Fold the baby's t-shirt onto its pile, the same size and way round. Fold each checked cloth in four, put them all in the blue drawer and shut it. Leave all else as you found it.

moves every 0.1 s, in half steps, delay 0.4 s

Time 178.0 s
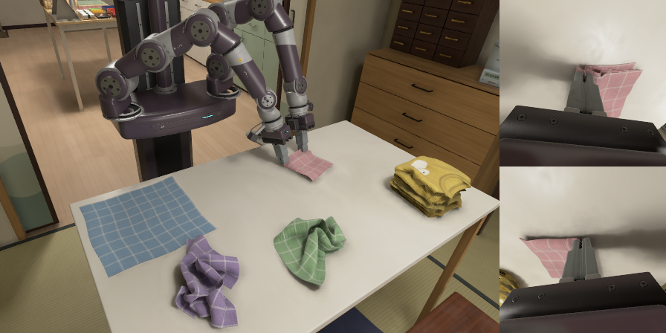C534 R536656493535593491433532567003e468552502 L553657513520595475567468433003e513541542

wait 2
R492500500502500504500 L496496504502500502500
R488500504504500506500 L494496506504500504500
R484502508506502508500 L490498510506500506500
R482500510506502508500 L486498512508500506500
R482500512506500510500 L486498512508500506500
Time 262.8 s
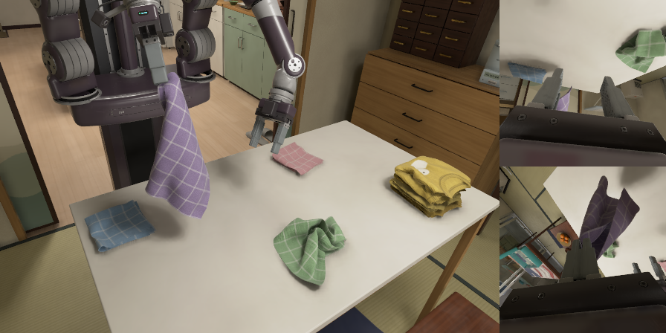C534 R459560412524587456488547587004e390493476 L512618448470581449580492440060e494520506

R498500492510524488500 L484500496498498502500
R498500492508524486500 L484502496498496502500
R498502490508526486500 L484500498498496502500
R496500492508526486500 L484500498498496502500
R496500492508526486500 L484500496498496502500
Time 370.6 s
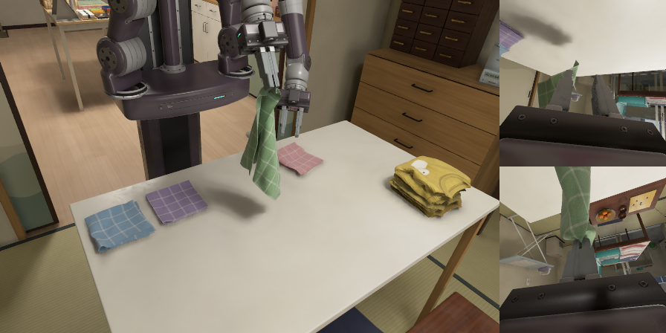C534 R514564421523579444592501539002e440496480 L533618469488569429599500483032e517515526

R496498498500530500500
R496500498500534500500 L496496502500502500504
R494498498500534500500
R494498500500536500500 L496496504500502500504
R494498500500536500500 L496496504
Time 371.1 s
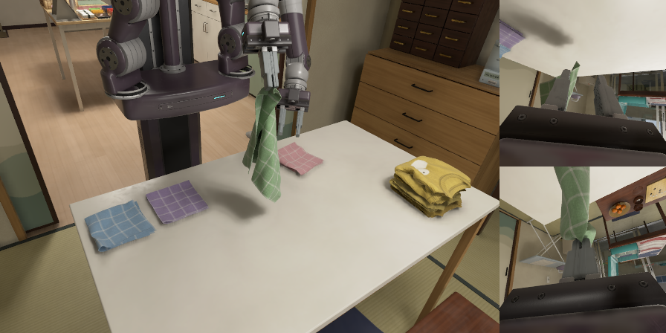C534 R513564420512579440598501521002e444497480 L532617470487570429598500482039e517514527

R494498500498536500500 L496496502500502500503
R494498498498536500500 L496496502500504500500
R496500500500534500500 L496496504500502500503
R496500500500530500500 L496498504498502500500
R494498500500528500500e516516494 L494498502e508496496
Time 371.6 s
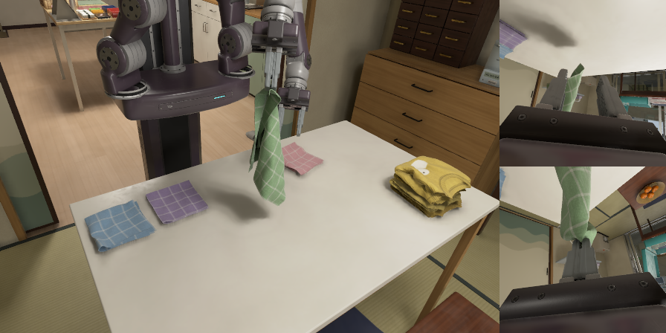C534 R513564420491579440599501487002e453502478 L532617470486570430598500481050e516514527

R494498500500524500500
R496500500500520500500 L496496502500500498503
R496500500500514500500
R496496500498508500500 L496496500500502500500
R496498502498504500500 L496498500
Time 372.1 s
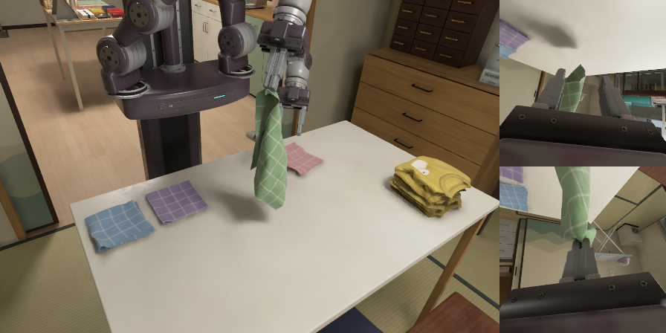C534 R512564420474579445591501459002e462509475 L531616471484569429598500479053e517513527

R496498502500502500500
R496498500
hold
hold
hold
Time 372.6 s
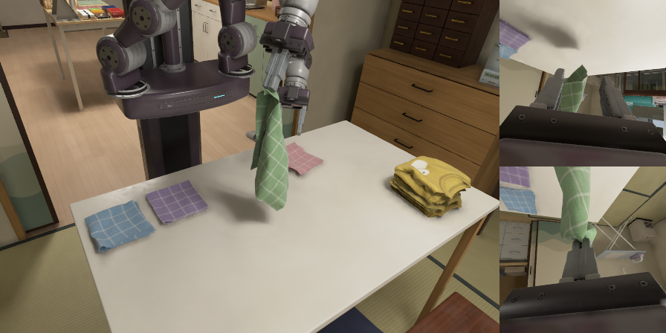C534 R512564420469579447587501450002e466512474 L531616471484569429598500478056e518513527

R498498502500502500500 L498498500504498498500
R498498502500504500500 L496496498510494498497
R498498502500508500500 L492494496516490498500
R498498502500512500500 L488494496520488496500
R502498502500516498500 L486494494526484496500
R502498504500518498500 L486494492530482496495
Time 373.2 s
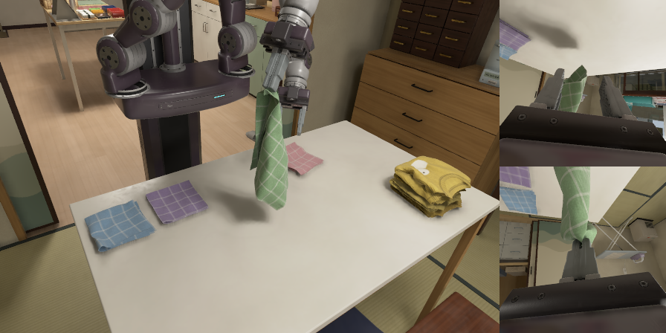C534 R512564420469579448586501450002e466512473 L531616471485570430598500479056e517513527

R502500504500518500500 L484494490530480498500
R502500504500520502500 L482492490530478500497
R502500502500520500500 L482492490528478500500
R502500502500518500500 L482494488524478500500
R500498504500516500500 L482494488516478500500
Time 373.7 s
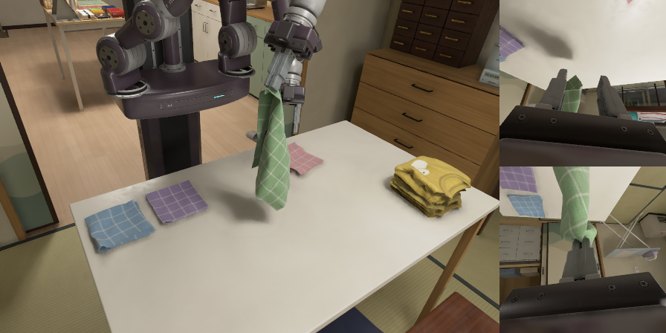C534 R513564420463579452580500440002e470517472 L529615469495584446600500492048e509506525

R500498504498512500500 L484494488508480502500
R498498504498508500500 L490494492502488502500
L496496496500494500500e496502500
Le494504506
Re500502498 L498496498
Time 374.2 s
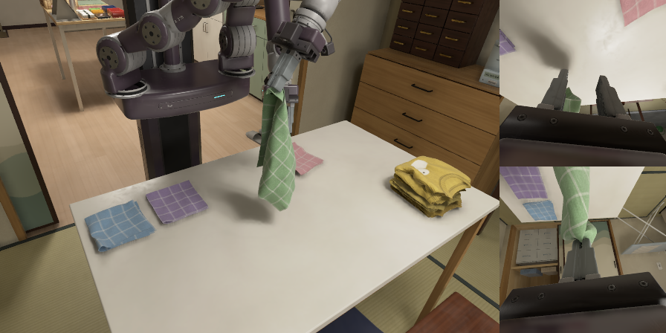C534 R514564421455579459568501427002e477528469 L524614467504595468599500512045e507498513

Re502494500 Le496508512
hold
Re500500500 Le494512516
Le492512516
Re500502498 Le492514520
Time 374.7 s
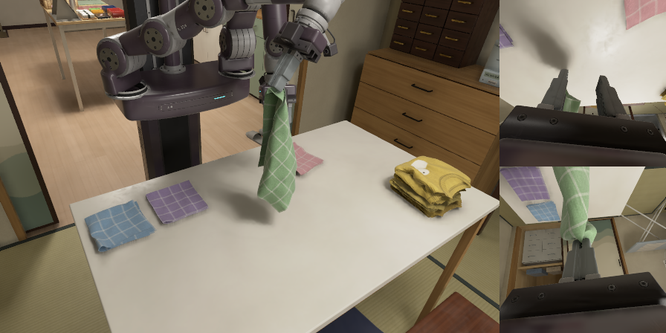C534 R515564421454579460566500425002e479532468 L523614466506595470598500518045e506498512

Re500496500 Le490516522
L494498498498498500500
R496498504500502500500 L488498494498488500500e494506500
R498498502500504500500 L486498490500480500500
L484498488500476500500
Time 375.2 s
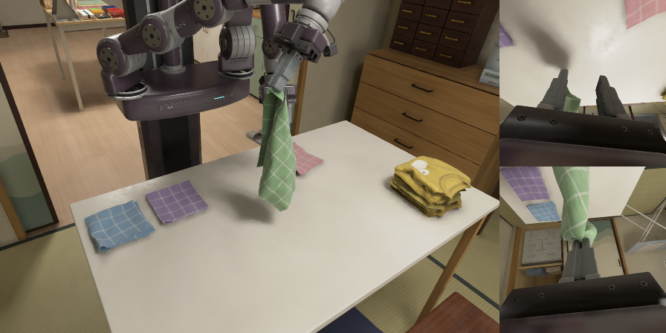C534 R514564421454579460566501425002e479532468 L523614466506595470598500518045e504501517

L484498486498474500497
L482498486498474502500
L480498490498476500500
L482498490498478498500
L484498490496482500500
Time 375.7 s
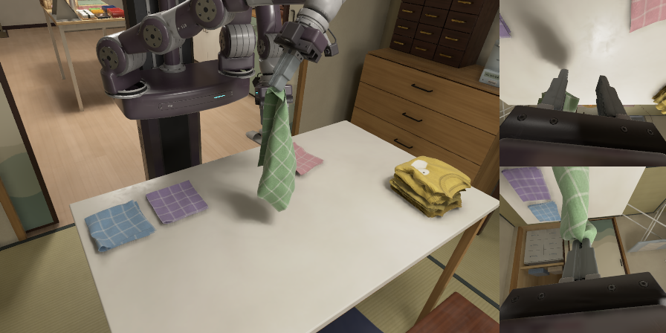C534 R515564421453579461565501424002e480533468 L521614464510595470595500531045e502501516

L482498488496486500500
L480500488496492498500e488510500
L478502486492496494500e488510502
L476502484488500492500
Re502502500 L474504484484500490500e482528522
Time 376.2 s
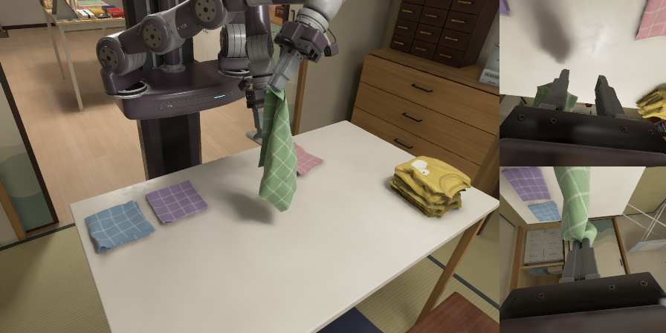C534 R515564422453579461565501424002e480533468 L517614461517594471586500550042e498504517

L476504486480500488500e484520510
L476506486478500486500e484512494
L478506484478500488500e484512488
R496500500 L482504484482500490500e488512492
Re498494500 L488500490486500494500e492512498
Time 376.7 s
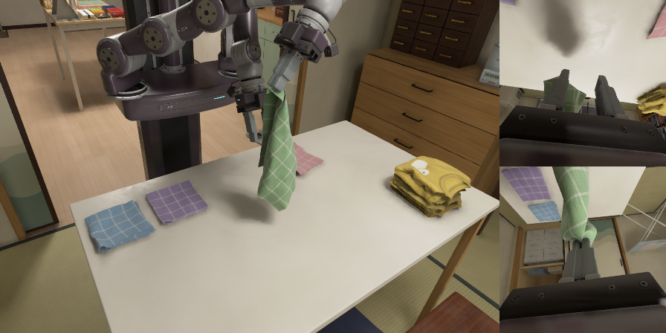C534 R515564421453579461565501424002e480534468 L512615456524590464584499554042e494509520

Le496506502
hold
L498500502
hold
hold
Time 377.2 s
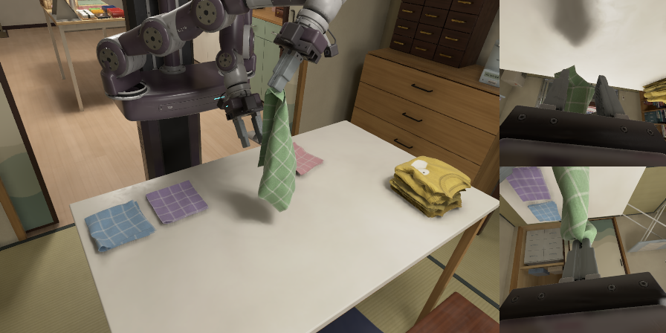C534 R514564421453579461565501424002e480534468 L508616452533579449584500554042e490512519

hold
hold
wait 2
L498498500500500498518
hold
L498498502500500500500
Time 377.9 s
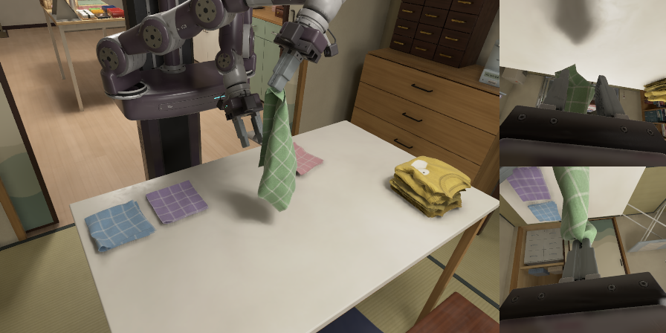C534 R514564422453579461565501424002e480534468 L507616452533579448584500554042e490512519

L498498502
L498498500500500500520
hold
hold
hold
L500498504502500502500
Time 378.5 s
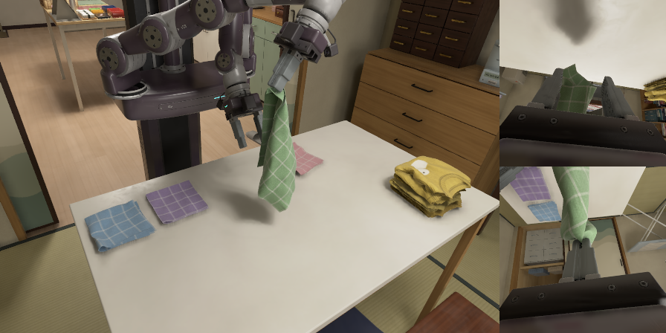C534 R514564422453579461565501424002e480534468 L507616452533579448584500554074e490512519

R496498502500496500500 L502498508506500504497
R496498500502492500500 L506496512510502506500e508480488
R496498500502490500500e482470506 L508494516514502508497e512470478
R496498500500486498500 L512494518518502510500
R496498502500484498500 L516494520520502512497
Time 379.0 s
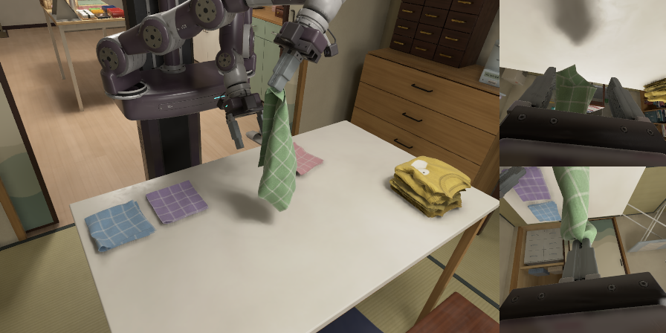C534 R514564421453579461565501424002e480534468 L508616452532580449584500554079e491512519

R494496504502480500500 L518492522518504512500
R494498502502480500500 L516494520516504510500
R496498502502488500500 L510496512e512486486
Re498498500 Le502504506
Le498510516
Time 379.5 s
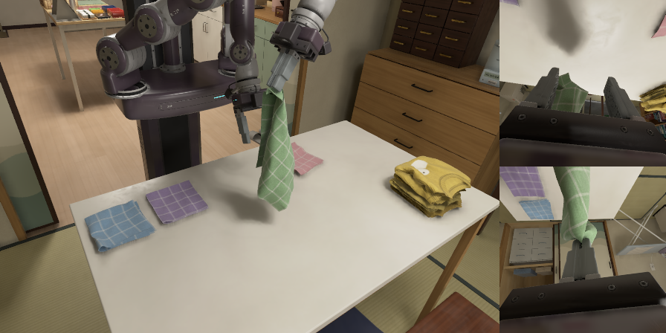C534 R514564421458579455574501433002e475524470 L511615457523589462586500552071e494504514

Re502506498 L498496500e496512518
Re502502500 Le496514520
Re500496500 Le496516522
Re500496500 Le496518526
Re500498498 L500496500e496522528
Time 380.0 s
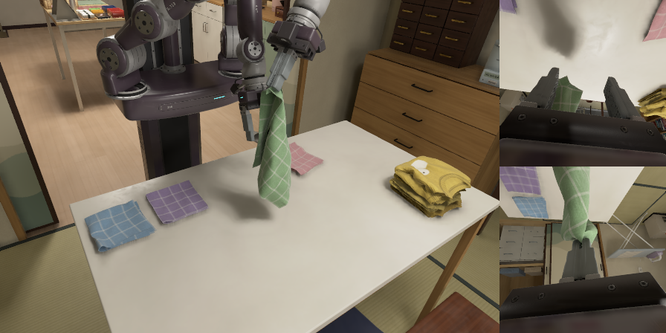C534 R514564421462580453579502439002e471520472 L513615459520592466586500551071e497501513

R496498502500492498500 L504496506504502500500e500510516
R496498502500482498500 L510496512508504504500
R494496500502474500500 L516496516508506504500
R494498500502470500500 L520496516506508502500
R494498502502468500500 L522496516504510502500
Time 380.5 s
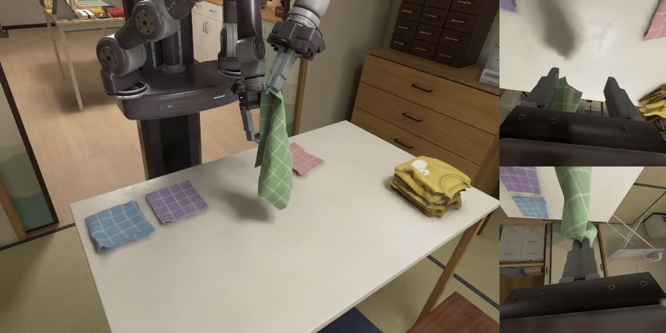C534 R514564421462580453580502440002e472519472 L514614459519592467586500551071e496506520

R494496506502468500500 L524496518504514500500
R494496504504468502500 L526496518504520500500
R494498504504466502500 L530496518504524500500
R494498504502466500500 L532496516504526498500
R494496504502468500500 L528496516502528498500
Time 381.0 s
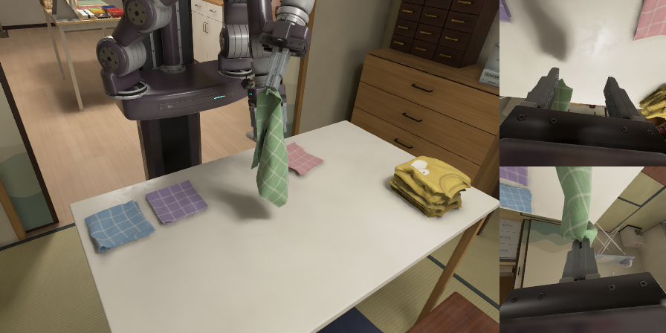C534 R513564421476580446593503462002e464511475 L519614463514595471590500544071e499502517

R494496506502468502500 L524496518502530500500
R494498506502468502500 L524498514502532500500e518506508
R494498504504468502500 L522498512502530498500
R494498502504468502500 L518498508502530498500
R494498504502470502500 L514498506502528498500
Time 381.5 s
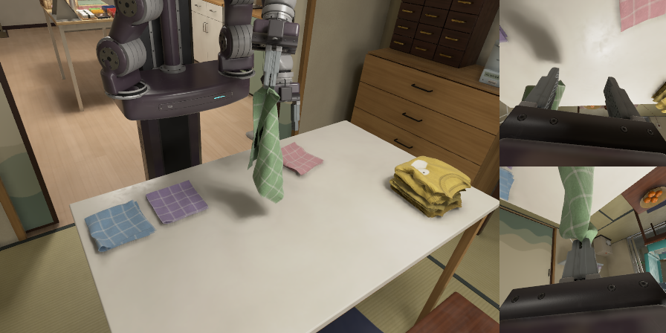C534 R512564422492581442600505493002e454503478 L527613467506596471598500521071e505500517

R494498506502472504500 L510498504502526498500
R494498508502474504500 L506500500500524500500
R494498506502474504500 L502500496500524500500
R494498506502472506500 L502500492498524500500
R494498508502472510500 L502500488494524500500
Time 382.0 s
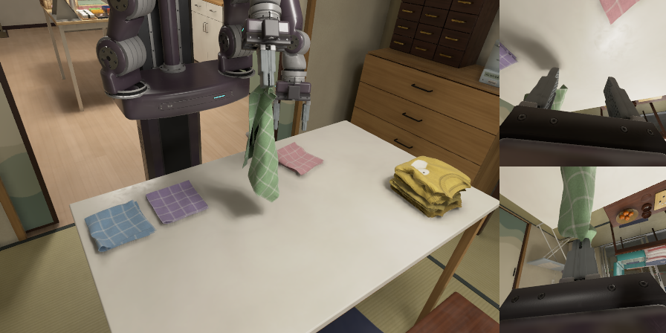C534 R511564423507583444597507523002e446498480 L532613469498596472600500493071e509502519

R492498508502472512500 L504500486492524502500
R492498508502470514500 L504500484492526502500
R492500508502468516500 L506500480490526504500
R490500508500470518500 L506502480488526504500
R490498508498470518500 L508502480488526504500
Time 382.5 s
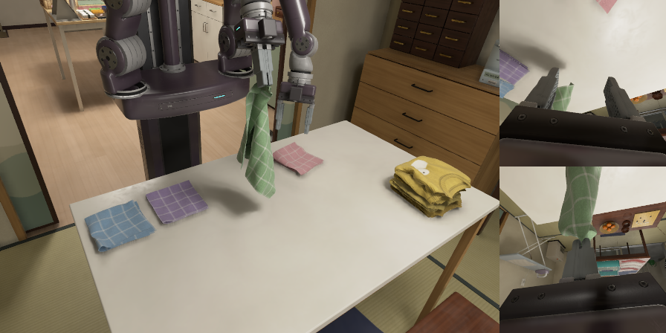C534 R510564425516585449585514550002e440495480 L534613467490595470595500468071e512505518

R490498508496470518500 L506500478488526506500
R490498506494472518500 L506502478488524508500
R490498506494472518500 L506502478488524508500
R490498506494474518500 L506502478488524508500
R490498506492476518500 L506502478488522510500
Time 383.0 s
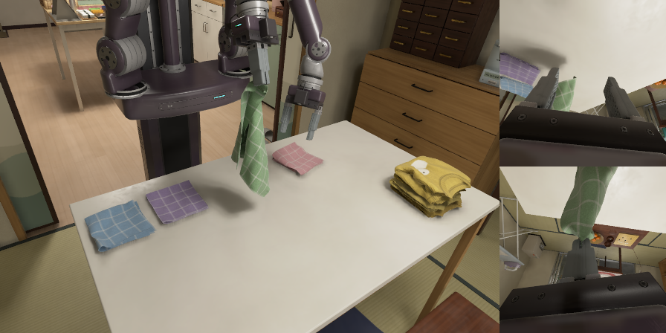C534 R508564426516587454566525570002e439495481 L536614461478591465585500447071e517509516

R492498504492476516500 L506500480490520510500
R492498504490478514500 L506500480490518510500
R492498504490482512500e496500504 L504500482492516508500e532518478
R494498504492484512500e500502502 L504500484492516508500e536506472
R494498502492486510500e500502500 L502500488494512508500e536500472
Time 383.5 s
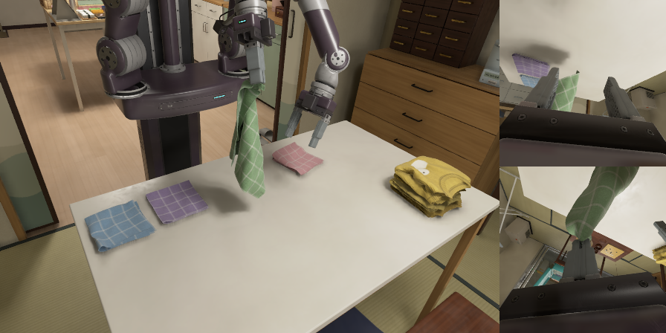C534 R506564428513587452541540582002e438494482 L538615455462584462571500429071e525516511

R494498502494488508500e500502502 L502500492496508506500e530496476
R494496502494492506500e498504502 L500500494496506502500e522494482
R494496502496494504500 L500498496
R496498502e500502500 L498498498498502500500e510498492
Re502494500 Le506500494
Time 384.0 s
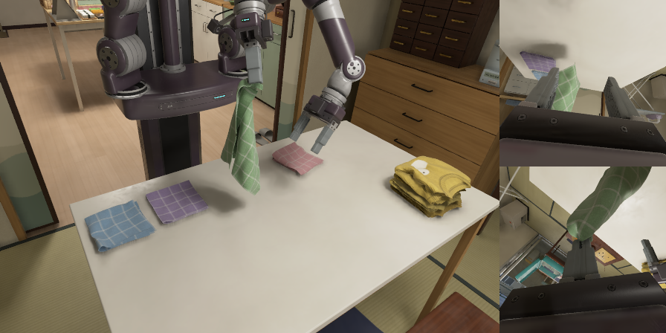C534 R505564428512584447523550584002e437494483 L539615450450578463560501420071e534519504

L498500500
hold
hold
hold
hold
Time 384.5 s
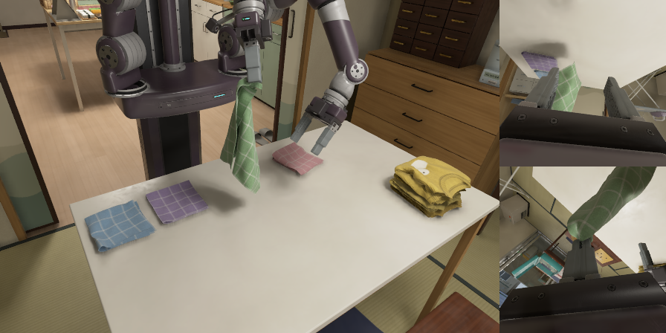C534 R505564428512583446518552583002e437494483 L539615449448577463557500418071e537518501

hold
L498496500
hold
hold
L496498502
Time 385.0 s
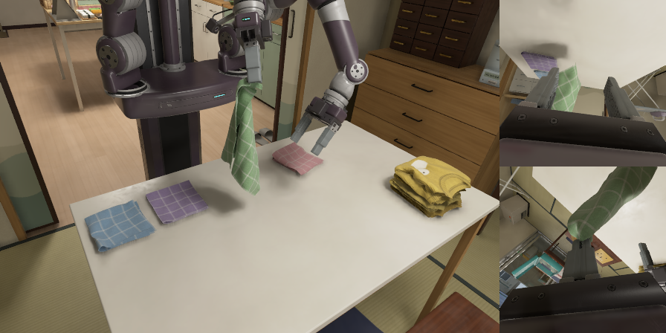C534 R505564428512583446519552583002e437494483 L540615449448577463558500418071e537518501

hold
hold
hold
hold
hold
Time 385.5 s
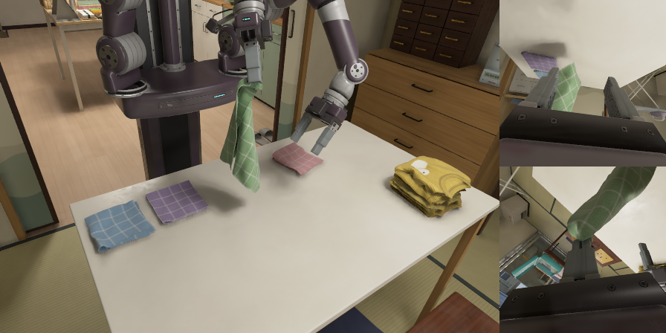C534 R505564428512583446519552583002e437494483 L539615449448577463558500418071e537518501

hold
hold
hold
hold
L494504500500498502497
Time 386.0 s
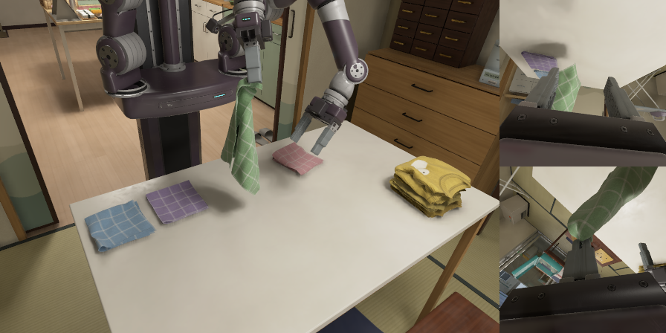C534 R505564428512583446519552583002e437494483 L539615449448577463558500418071e537518501

L488510498498496504500
L480518496496494504496
L472526494494492506490
L466534494494490508500
L462540494492488510494
L460542494492488510500
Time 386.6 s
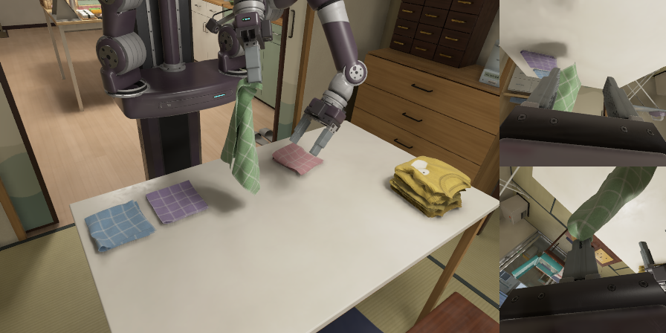C534 R505564428512583446519552583002e437494483 L538616449448576462559500419068e538519501

L458544492492486510494
L458544492490486508500
L460542494490488508496
L464536494492490508500
L470530494492490506500
